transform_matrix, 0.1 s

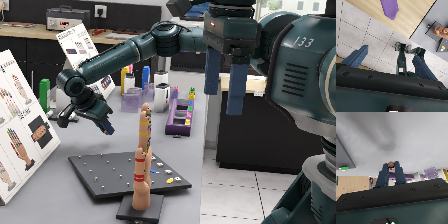R 482 -378 49, -52 -41 -75, 63 -78 0, 15. L 379 340 332, 0 0 -100, 0 -100 0, 110. Base. Camera 619 1072 512, -20 -94 -27, -98 19 7
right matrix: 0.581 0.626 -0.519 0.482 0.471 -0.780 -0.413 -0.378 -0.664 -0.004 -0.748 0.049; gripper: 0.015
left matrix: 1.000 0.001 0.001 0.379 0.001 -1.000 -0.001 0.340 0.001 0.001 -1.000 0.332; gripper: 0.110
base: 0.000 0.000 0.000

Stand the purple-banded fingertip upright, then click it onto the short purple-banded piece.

right matrix: 0.581 0.626 -0.521 0.482 0.470 -0.780 -0.413 -0.378 -0.665 -0.005 -0.747 0.056; gripper: 0.000
